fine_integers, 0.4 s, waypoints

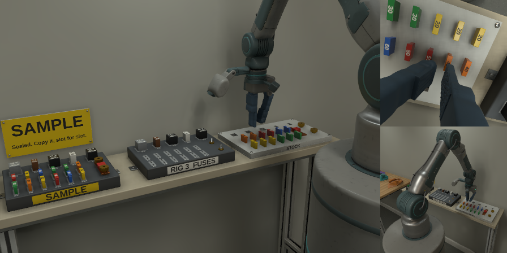R 560 -153 58, 0 0 -100, 19 98 1, 13. Base. Camera -322 745 489, 76 -56 -34, -59 -80 -2
55962,-15259,5786,2968,31232,75,1258,0,0,0

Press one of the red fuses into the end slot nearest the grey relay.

54761,-17394,4289,2990,31282,-58,1257,-2,-7,-3
